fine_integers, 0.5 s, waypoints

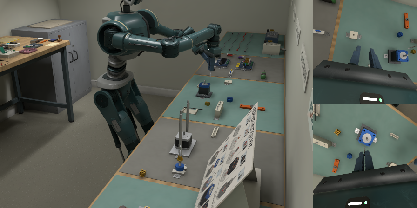R 519 3 163, -2 0 -100, -62 78 1, 5. L 472 198 148, 67 -6 -74, -10 -100 0, 26. Base. Camera 820 -1769 714, -30 87 -40, 94 33 0
51854,320,16322,10291,-29524,-61,519,47247,19848,14810,28960,-1408,11198,2613,0,0,0

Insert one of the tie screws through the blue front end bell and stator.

50990,1972,14804,13092,-28482,-114,0,47260,19829,14843,28952,-1415,11202,2614,5,1,0
